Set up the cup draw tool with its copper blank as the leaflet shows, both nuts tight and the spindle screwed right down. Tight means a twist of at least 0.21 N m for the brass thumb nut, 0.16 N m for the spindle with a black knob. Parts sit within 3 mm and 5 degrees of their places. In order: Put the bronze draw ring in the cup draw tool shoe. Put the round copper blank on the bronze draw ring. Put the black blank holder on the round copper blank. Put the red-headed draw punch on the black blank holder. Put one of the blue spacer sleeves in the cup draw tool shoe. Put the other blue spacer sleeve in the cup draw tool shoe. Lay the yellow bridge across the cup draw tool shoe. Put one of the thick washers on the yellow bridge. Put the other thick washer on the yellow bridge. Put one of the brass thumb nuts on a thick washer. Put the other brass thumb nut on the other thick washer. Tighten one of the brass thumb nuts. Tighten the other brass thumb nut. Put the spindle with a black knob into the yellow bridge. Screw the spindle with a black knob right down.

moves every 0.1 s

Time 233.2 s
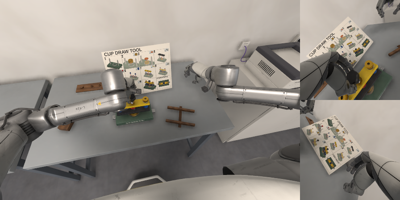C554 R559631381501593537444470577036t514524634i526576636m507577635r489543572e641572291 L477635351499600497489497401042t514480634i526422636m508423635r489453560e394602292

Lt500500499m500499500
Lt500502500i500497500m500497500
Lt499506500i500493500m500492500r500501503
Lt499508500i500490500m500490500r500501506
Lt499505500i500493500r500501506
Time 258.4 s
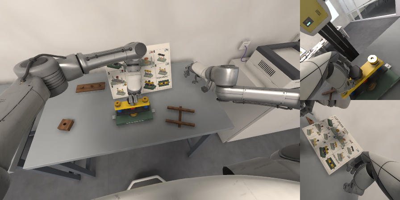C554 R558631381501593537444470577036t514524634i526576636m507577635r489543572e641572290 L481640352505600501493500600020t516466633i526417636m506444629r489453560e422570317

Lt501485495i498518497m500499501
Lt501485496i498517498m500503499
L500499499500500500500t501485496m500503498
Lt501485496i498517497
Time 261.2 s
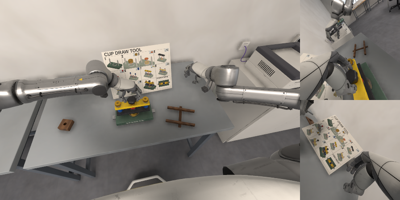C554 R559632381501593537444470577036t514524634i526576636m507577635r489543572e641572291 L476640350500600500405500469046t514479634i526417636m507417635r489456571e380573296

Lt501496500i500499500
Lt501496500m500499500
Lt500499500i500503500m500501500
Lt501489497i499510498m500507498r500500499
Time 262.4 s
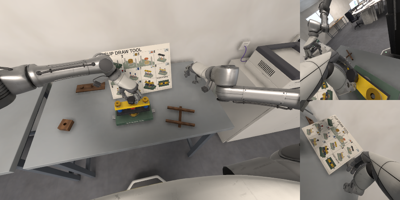C554 R559632381501593537444470577036t514524634i526576636m507577635r489543572e641572290 L476641351500600501406500534038t515474634i525418636m505421635r489455563e391569305

L499499496499555500500t501475492m502511497r500499497
L500499496499555501500t501474492m503512496r500499498
L502499499500554501500t501473492i499514497m502514496r500499499e556497524
L503500500500554501500t501473492i499510498
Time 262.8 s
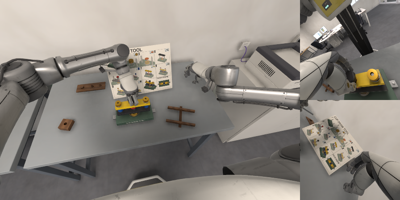C554 R559631381501593537444470577036t514524634i526576636m507577635r489543572e642572291 L476641350501600500455501589036t515474634i525426634m506419635r489454560e410570314

L505499500500550501500t502473492i499509498
L507499499500531501500t502474492m500513496
L510499497501513501500t502476493
Lt502478493
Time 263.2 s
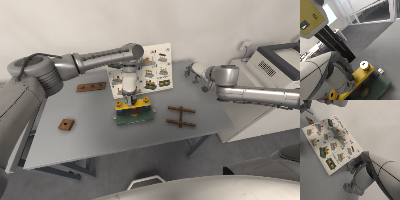C554 R560631381501593537444470577036t514524634i526576636m507577635r489543572e643572290 L475641350500600499499501600029t515470633i525432633m506419635r489454560e421569317

Lt501478493
L503498498500500500500t502478493 B500500500
L503498498t502478493
Lt501478493
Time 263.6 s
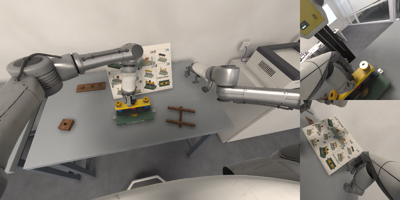C554 R559631380501593537444470577036t514524634i526576636m507577635r489543572e643572290 L474641351500600499498501600028t515469633i525432633m506419635r489454560e420569317

Lt501479493
Lt501479493
L499499498500500500500t501479493
Lt501479493
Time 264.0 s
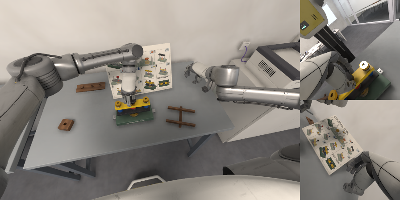C554 R559631381501593537444470577036t514524634i526576636m507577635r489543572e642572290 L473641351500600499499501600028t515469633i525432633m506419635r489454560e419569317

L500499498t502475492i499505499m500517495
Lt502476492
L498499498500500500500t502476492
Lt502476492
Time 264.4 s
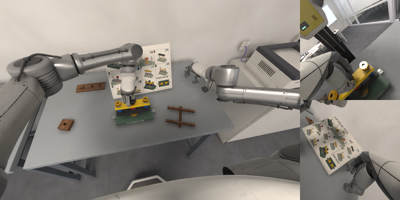C554 R559631381501593537444470577036t514524634i526576636m507577635r489543572e642572290 L472641351500600498499502600025t516468633i524435633m507421635r489454560e419570317

Lt502475492i500505499m499517495
L500499498t502475492m499517495
Lt501480493i500502499m499514496
Lt500492498i500499500m500506499
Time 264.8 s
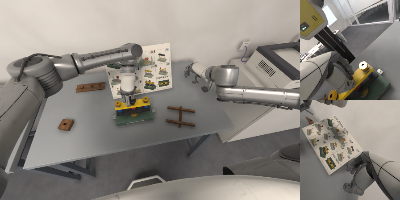C554 R559631381501593537444470577036t514524634i526576636m507577635r489543572e641572290 L472641351500600498499502600022t516467633i525438632m506421635r489454560e419570317

Lt500501500i500498501m501500500
Li500498501
Lt500500499i500498500m500499499
Lt500500499i500498500
Lt500501500i500496500m500497500
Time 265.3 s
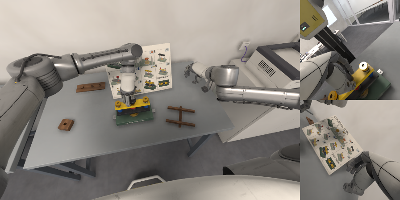C554 R559631381501593537444470577036t514524634i526576636m507577635r489543572e641572290 L472641351500600498499502600028t515471633i525435633m507420635r489454560e419570317

Lt499508500i500490501m500494500r500501503
Lt498513501i501486502m500492501r500502506
Lt498513501i501487502m500495500r501503507
Lt499505501m500499500r500501506
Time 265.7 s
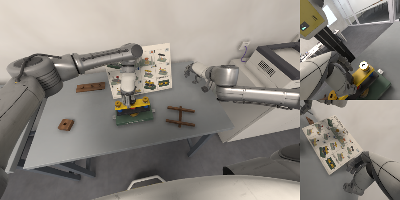C554 R559631381501593537444470577036t514524634i526576636m507577635r489543572e641572291 L472641351500600498499502600051t513483634i525420635m507412636r489456566e418570317

Li500496500r500501504
Li500498500m500502500r500500503
Lt500499500m500503500
Lm500503500
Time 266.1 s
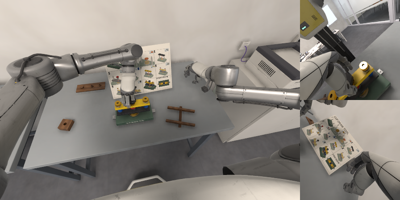C554 R559631381501593537444470577036t514524634i526576636m507577635r489543572e641572291 L472641351500600498499502600052t513483634i526417635m507414635r489457571e419570317

hold
hold
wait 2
L500499498502502499500
hold
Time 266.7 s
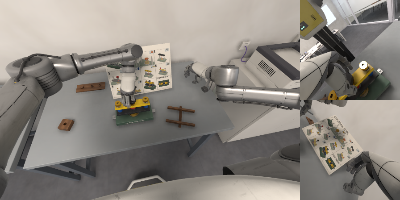C554 R559631381501593537444470577036t514524634i526576636m507577635r489543572e641572290 L472641351500600500500500600051t513483634i526416635m507416635r489456571e418570317

hold
hold
L512498497t500503500i500496500m500497500
L523497496
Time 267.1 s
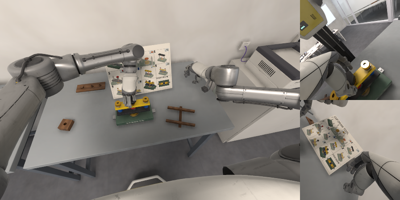C554 R559631381501593537444470577036t514524634i526576636m507577635r489543572e642572291 L476641350500600500501500600054t513484634i526414635m507414635r489456571e419570317

L522497496m500497500
L514497497500496500500
L506497498500478500500
L501498499500457500500e471503492
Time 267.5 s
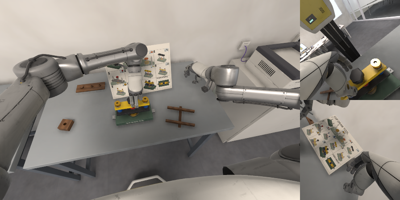C554 R558631381501593537444470577036t514524634i526576636m507577635r489543572e640572290 L481640350499600500480500598057t513485634i526413635m507412635r489456571e421570317

L497499499501446500500
L497499498501444499500e450504482
L498499498500443498500
L499499498500443498500
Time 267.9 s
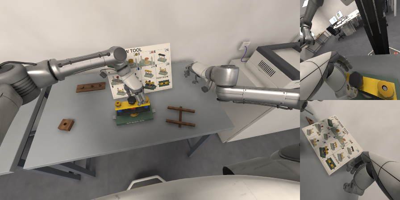C554 R559631381501593537444470577036t514524634i526576636m507577635r489543572e641572290 L481640350499600500415499553061t512489634i526413635m507412635r489456571e402571310

L498500498500445499500e455496476
L498499497501446499500t501495500
L500499495501447498500e468515474
L502499494501449498500t501493499e478550467
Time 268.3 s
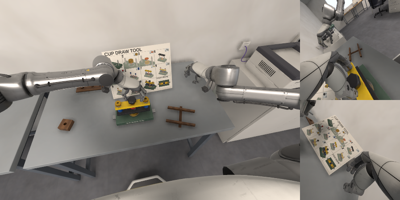C554 R559631381501593537444470577036t514524634i526576636m507577635r489543572e642572290 L481640351498600499401498488063t512491634i526413635m507412635r489456571e386571301

L502499496502447498500t502491499e491565467
L501499498502445499500t502490499e505562473
L501498499502459499500t501491500
L502499499502481499500
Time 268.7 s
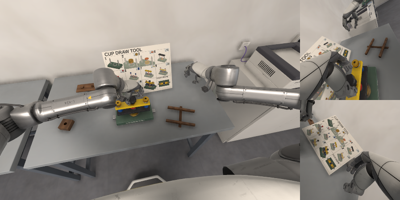C554 R559631381501593537444470577036t514524634i526576636m507577635r489543572e642572291 L481640350500600499434499425056t513485634i526413635m507412635r489456571e386594291

hold
hold
L499499500
Lt501496500
hold
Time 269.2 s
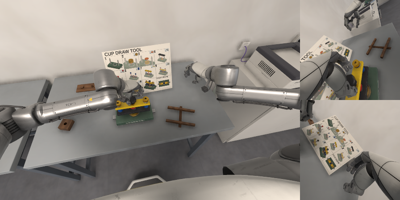C554 R559631381501593537444470577036t514524634i526576636m507577635r489543572e641572291 L481640350500600500435500424057t513485634i526413635m507412635r489456571e386596290

hold
L494500500t500498500i500502500m500502500
L490500500t500494500
L488500500t501489499i500505500m500505499r500500497
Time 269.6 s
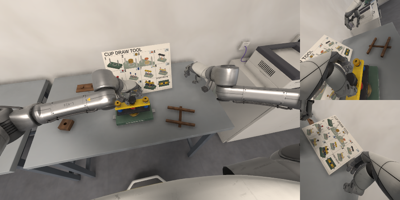C554 R559631381501593537444470577036t514524634i526576636m507577635r489543572e641572291 L479640350500600500435500424053t513483634i526414635m507414635r489456571e385595289

L489500500501498500500t500501500i500501500m500501500r500500501
L492500500500484501500i500499500r500500501
L497500500500468501500
L500500499500460500500m500499500
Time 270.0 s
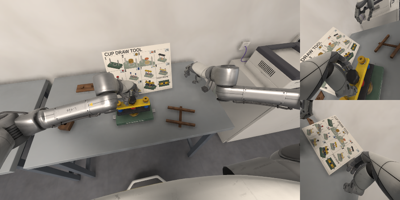C554 R559631381501593537444470577036t514524634i526576636m507577635r489543572e642572291 L477640351500600500460500408054t513484634i526415635m507415635r489456571e387600287

L501499498501461500500e530526503
L500499498501475501500
L499499498
L498499499500498501500t500499500
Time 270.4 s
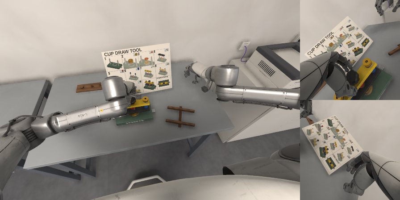C554 R559631381501593537444470577036t514524634i526576636m507577635r489543572e641572291 L477640351500600500489500401054t513484634i526414635m507414635r489456571e394607288

hold
hold
hold
hold
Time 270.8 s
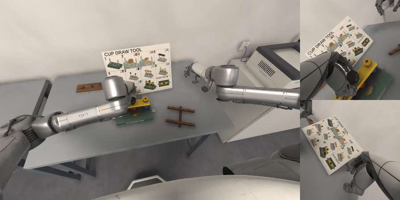C554 R559631381501593537444470577036t514524634i526576636m507577635r489543572e641572291 L477640351500600500489500401054t513484634i526414635m507414635r489456571e395607288

hold
Lt500498500i500501500m500502500
Lt501495500i500505500m500505500
Lm500505500
Lt501496500i500505500m500505500
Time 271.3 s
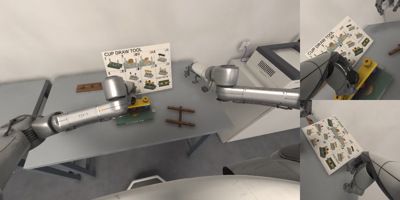C554 R559631381501593537444470577036t514524634i526576636m507577635r489543572e641572291 L477640351500600500489500401045t514480634i525419635m507419635r489456571e395607288

Lt501496500i500504500m500505500
Lt500501500i500504500m500505500
Lt500501500i500499500m500501500
Lt501489498i499504499m500504498r500500499
Lt502478495i499510498m499509496r500500497
Lt502471492i499514497m499513495
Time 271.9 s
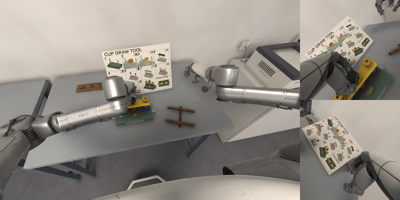C554 R559631381501593537444470577036t514524634i526576636m507577635r489543572e641572291 L477640351499600500489500401040t514478634i525421635m507422635r489456571e395607288

L500499498500502500500t502473493r500500497
L500499499500514500500t502473493i498514497m500514496r500500497
L500499499500527500500t502473493r500500497
L499499498500533499500t502473492m500513496r500500497
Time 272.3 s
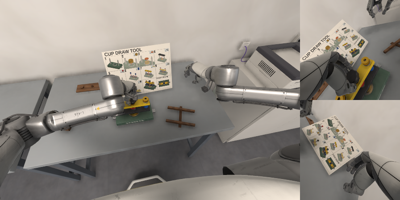C554 R559631381501593537444470577036t514524634i526576636m507577635r489543572e641572291 L477640351499600500471500404038t514477634i524422635m506425634r489456566e390604288

L500499498500535499500t502473493i500515497m501511497r500499497
L502499497500536499500t501473493r500499497
L504499495500536499500t501475493i500517496m501508497r500499497
L506499494499536499500t500476493i500518496m500506498r500499498
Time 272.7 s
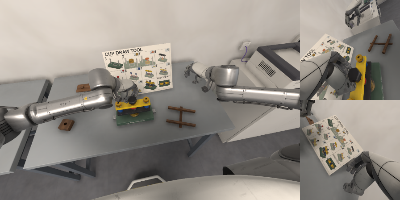C554 R559631381501593537444470577036t514524634i526576636m507577635r489543572e643572290 L476640352499600501434500425033t515473633i524420635m506429634r489455562e383592288

L507498492499534499500t502477493i501516497m500506497e494462516
L507498490499523499500t501478493r500498499
Lt502475492i500520496m501506497
Lt502476493m501506498
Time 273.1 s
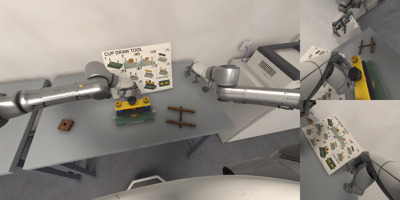C554 R559631380501593537444470577036t514524634i526576636m507577635r489543572e643571289 L476640352499600501412500453028t515470633i524419636m505433633r489453560e380582291

Lt502476493
L507498489499503499500t502476492
Lt502476492
Lt502476492
Lt502476492
Lt502476492
Lt502476492
L501498497500500500500t502476492
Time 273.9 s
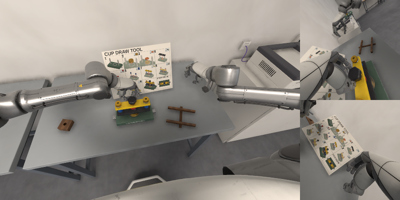C554 R559631380501593537444470577036t514524634i526576636m507577635r489543572e643571289 L476640352499600502412500453028t515470633i524419636m505434633r489453560e380582291

Lt502476492
Lt502474491i500522495m501507497
Lt502475492
L499499499500500500500t502474491
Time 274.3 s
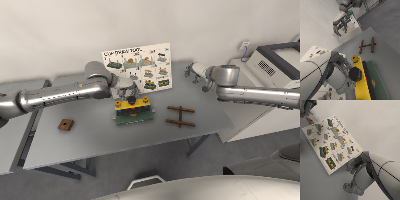C554 R559631381501593537444470577036t514524634i526576636m507577635r489543572e642571290 L475640353499600502412500452027t515470633i525419636m506435633r489453560e380582292

Lt503474491
Lt503475492i498523495m500504499
Lt503475492i497524495
L499499498500500500500t503475491
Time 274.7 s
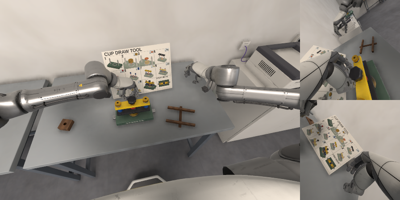C554 R559631381501593537444470577036t514524634i526576636m507577635r489543572e642571290 L475640354499600503412501452023t516468633i527420637m506439632r489453560e380582292

Lt503475491i497524494m500502499
Lt503475491
Lt503475491
Lt503475491m500501500
Lt502486496i498514497
Lt500499500i500501500m500500499
Lt500501500i500499500m500499500
hold
Lt500501500i499500500m500499500
Li500499500m500498500
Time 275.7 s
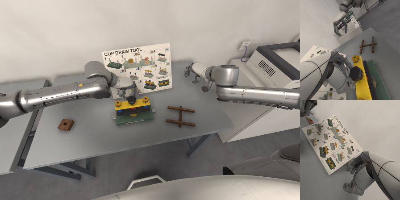C554 R559631381501593537444470577036t514524634i526576636m507577635r489543572e642572290 L474640354499600503412501452027t515470634i526417637m506438632r489453560e380582292

Lt499504499i500496499m500495500
Lt498509500i500495499m500483502r500502505
Lt498512500i499494499m501476502r500503507
Lt498511500m501481502r500503507
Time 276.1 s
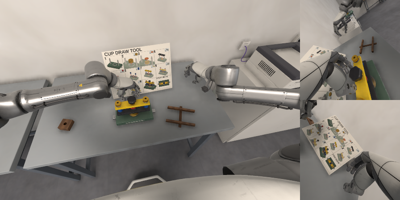C554 R559631381501593537444470577036t514524634i526576636m507577635r489543572e641572291 L474640354499600502412500452051t514480633i526411636m507417634r489456566e380582292

Lt499506500m500493501r500501506
Li500501500
L501494497499502500500t500501501i500503500
L506483490498504499500i500503500r500500501
